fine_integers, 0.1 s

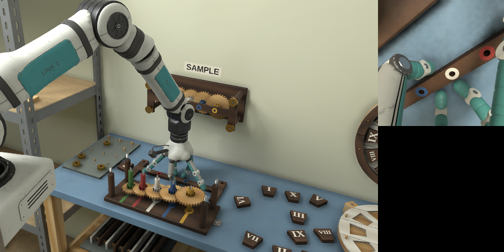R 566 -322 17, 0 0 -100, 97 -25 0, 37, tips 0 -26 147, 109 -35 132, 16 21 147, -15 21 147, -113 -37 129. Base. Camera -422 -462 688, 90 10 -43, 14 -99 6
56638,-32194,1691,-24792,-19289,19,3658,0,-2611,14661,10943,-3507,13246,1578,2128,14655,-1517,2145,14654,-11270,-3662,12898,0,0,0

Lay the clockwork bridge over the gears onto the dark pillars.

56667,-32175,1270,-24805,-19297,14,3669,0,-2561,14609,11232,-3597,12943,1581,2080,14683,-1542,2078,14650,-11275,-3673,12889,-2,20,0
